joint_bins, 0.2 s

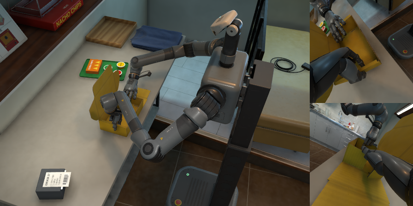R joints 44 42 -52 71 123 -63 -73, 546 -79 888, -19 37 -91, 8 93 36, 26, tips 58 103 74, 33 140 100, 6 153 101, -22 144 98. L joints 32 43 -37 102 64 -85 -38, 532 178 932, -3 35 -94, -11 93 35, 1, tips 17 -34 122, 25 -59 123, 6 -44 68, -13 -41 60. Torso joints 752. Base. Camera -20 1153 2205, 23 -67 -70, -94 -35 2

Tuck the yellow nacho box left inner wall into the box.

128 128 128 128 128 128 128 77 128 128 128 128 128 128 128 128 128 128 128 128 127 128 129 129 128 128 128 1 129 124 126 128 131 127 128 128 127 128 127 127 128 128 128 128
